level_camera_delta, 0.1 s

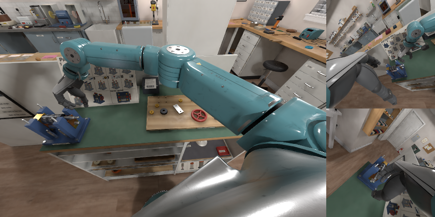R -345 320 308, 0 100 0, -99 -1 -10, 37, tips 15 21 124, 24 73 126, 7 73 125. L -375 59 111, 0 100 0, 50 0 -87, 96, tips 15 12 123, 21 -106 124, 4 -106 125. Base. Head -30 48. Camera 1382, 0 74 67, 100 0 0

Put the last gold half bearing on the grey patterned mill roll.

R539498513500500500502t500500500i500500500m500501500 L500500500
